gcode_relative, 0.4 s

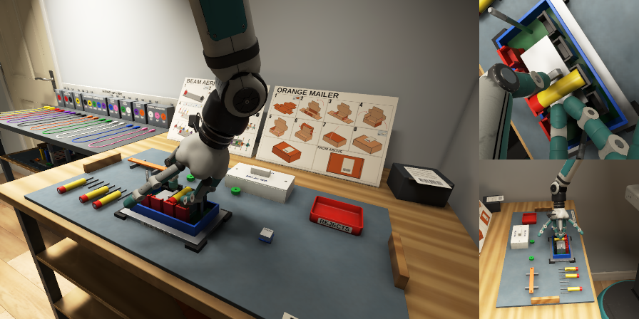R 552 -49 81, 10 46 -88, -18 -86 -47, 19, tips 0 -28 147, 111 -36 129, 8 10 147, -8 10 147, -111 -36 130. Base. Camera 166 -254 338, 90 21 -38, 25 -97 5

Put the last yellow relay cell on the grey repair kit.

G91 G1 X1.3 Y5.0 Z-7.1 A0.5 B0.0 C0.0 S19.1
